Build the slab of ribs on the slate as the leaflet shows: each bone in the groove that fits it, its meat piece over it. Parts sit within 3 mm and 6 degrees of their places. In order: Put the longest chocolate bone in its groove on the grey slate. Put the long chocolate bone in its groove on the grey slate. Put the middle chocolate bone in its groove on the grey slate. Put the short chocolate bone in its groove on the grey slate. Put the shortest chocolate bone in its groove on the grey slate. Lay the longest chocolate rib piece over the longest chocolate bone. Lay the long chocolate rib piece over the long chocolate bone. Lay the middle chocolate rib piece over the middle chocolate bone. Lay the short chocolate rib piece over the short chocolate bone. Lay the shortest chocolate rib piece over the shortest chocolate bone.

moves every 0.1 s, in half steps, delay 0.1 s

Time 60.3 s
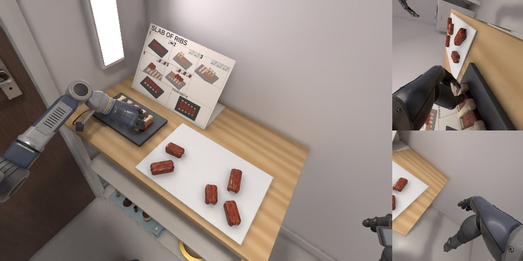C549 R596603271500600500556501583096t515488623i521606624m504606625r487607622l472604602e571604193 L466656387538577551416506554008t515470624i516438625m507455565r490458557l478459551e392637314

L510470493500496500500m500503505r500503504l501502506
L527462484499488502500m500501504r500502503
L530468483497486503500m500501504r500501503l501500504
L516484489r500500502l500500502
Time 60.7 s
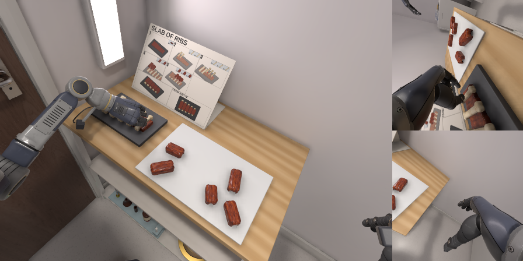C549 R596603271500600500556501583096t515488623i521606624m504606625r487607622l472604602e571604193 L470650385535578552413506549008t515470624i516437625m507457572r490461563l479461558e393637315

Lm499499502r500500502
Lr500499501
Lr500499501
hold
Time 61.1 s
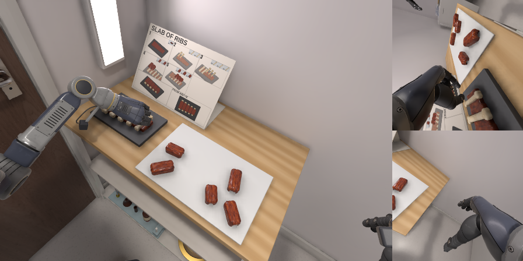C549 R596603271500600500556501583096t515488623i521606624m504606625r487607622l472604602e571604193 L471649385533579552412506548008t515470624i516437625m506457574r490461565l479461559e393637315

L499498497t500505500i499495500
L505492494t500513500i499487500
L516486489500496500500t500520500i499479500
L530484483499486502500t500524500i500475500e505498504
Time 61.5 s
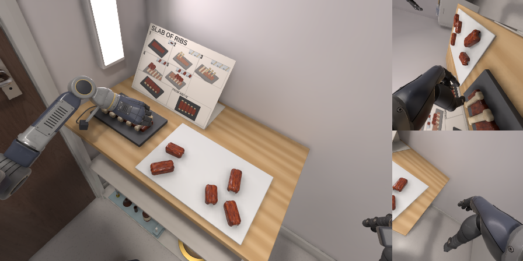C549 R596603271500600500556501583096t515488623i521606624m504606625r487607622l472604602e571604193 L473647384533579552412506546027t515482624i515424626m506456575r490460566l479461559e393637316

L542486475496476505500t500524500i500475499
L551486470492468503500t500520499i500484499
L559488465492466503500t500512499i500490499
L562490464492464503500
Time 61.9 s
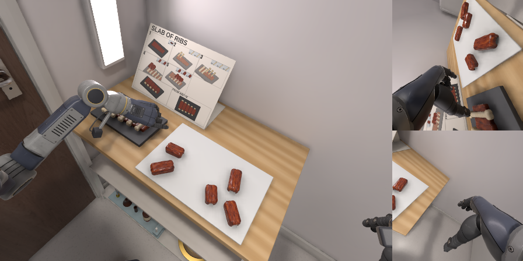C549 R596603271500600500556501583096t515488623i521606624m504606625r487607622l472604602e571604193 L483645378518582554403505526066t515508624i515398625m506456575r490460566l479461559e397638317

L565492463492464503500
L565492463491464500500
L564494465491462500500
L564496465491462500500
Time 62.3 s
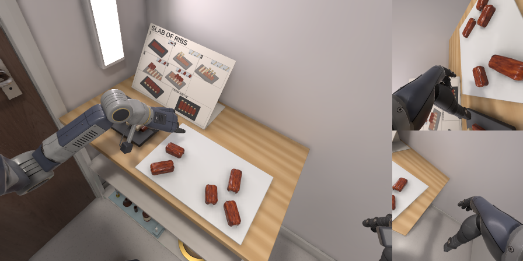C549 R596603271500600500556501583096t515488623i521606624m504606625r487607622l472604602e571604193 L497643370502586551400504498069t515510624i515397624m506456575r490460566l479461559e409638321

L564496465492464499500
L562498464492464499500
L561498466490464498500e575478529
L563498467490464498500e576476525
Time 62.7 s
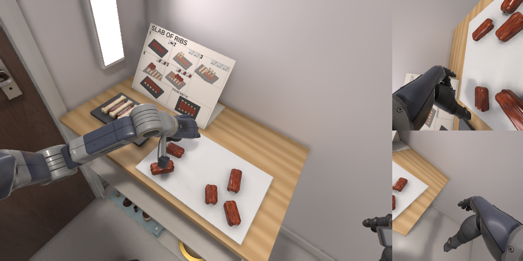C549 R596603271500600500556501583096t515488623i521606624m504606625r487607622l472604602e571604193 L509643363490589544404503474069t515510624i515397624m506456575r490460566l479461559e420636326

L563500467493464497500e580476516
L562502464493464497500
L560500463492464494500
L559502465492464494500
